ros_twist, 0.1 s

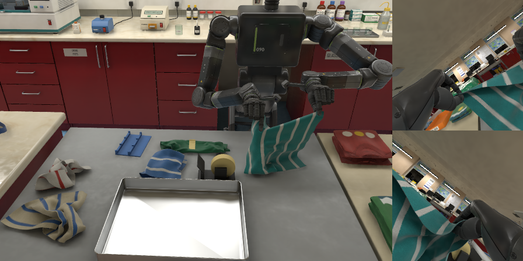R 587 -93 951, 82 -1 -58, 58 0 82, 0, tips 18 38 125, 19 51 126, 6 45 63, -10 43 56, -22 42 51. L 531 117 983, 81 0 -59, -59 0 -81, 0, tips 17 -40 124, 17 -54 124, 7 -45 63, -10 -43 56, -22 -42 51. Base. Camera 1579 -262 1520, -86 -4 -51, -5 100 0

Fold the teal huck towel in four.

right_twist: {linear: {x: -0.081, y: 0.003, z: -0.063}, angular: {x: -0.05, y: 0.09, z: 0.00}}
right_gripper: {position: 0.000}
right_thumb: {thumb_x: 0.000, thumb_y: 0.000, thumb_z: 0.000}
right_index: {index_x: 0.000, index_y: 0.000, index_z: 0.000}
right_middle: {middle_x: 0.000, middle_y: 0.000, middle_z: 0.000}
right_ring: {ring_x: 0.000, ring_y: 0.000, ring_z: 0.000}
right_little: {little_x: 0.000, little_y: 0.000, little_z: 0.000}
left_twist: {linear: {x: -0.091, y: -0.006, z: -0.071}, angular: {x: 0.00, y: 0.00, z: 0.00}}
left_gripper: {position: 0.000}
left_thumb: {thumb_x: 0.000, thumb_y: 0.000, thumb_z: 0.000}
left_index: {index_x: 0.000, index_y: 0.000, index_z: 0.000}
left_middle: {middle_x: 0.000, middle_y: 0.000, middle_z: 0.000}
left_ring: {ring_x: 0.000, ring_y: 0.000, ring_z: 0.000}
left_little: {little_x: 0.000, little_y: 0.000, little_z: 0.000}
cmd_vel: {linear: {x: 0.000, y: 0.000}, angular: {z: 0.00}}
